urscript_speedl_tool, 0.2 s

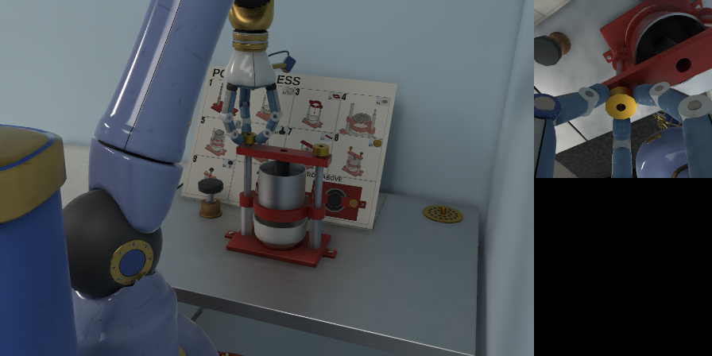R -23 302 971, 0 100 -1, 20 -1 -98, 26, tips 0 -23 147, 18 10 146, -18 9 146. Base. Camera 510, 1 37 93, 100 -3 0

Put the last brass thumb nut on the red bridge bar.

speedl(in_tool([0.002, 0.001, -0.002, 0.01, -0.02, -2.08]), a=5)
rq_move(202)
set_thumb([0.000, -0.017, 0.002])
set_index([0.012, 0.010, 0.002])
set_middle([-0.017, 0.008, 0.002])
set_base([0.000, 0.000, 0.00])
